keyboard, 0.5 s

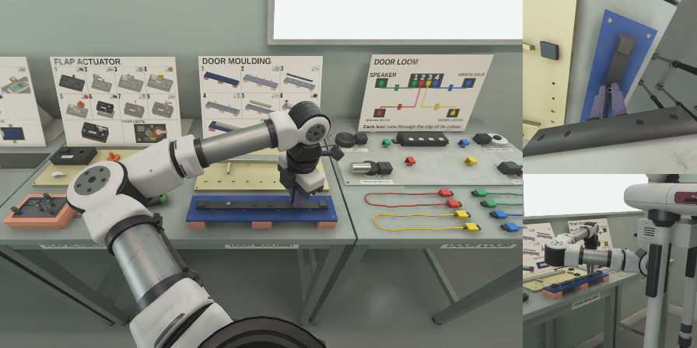R 86 455 375, 0 100 -1, 51 0 -86, 8. Base. Head 0 44. Camera 508, 0 69 72, 100 0 0

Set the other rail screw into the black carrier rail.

> z15
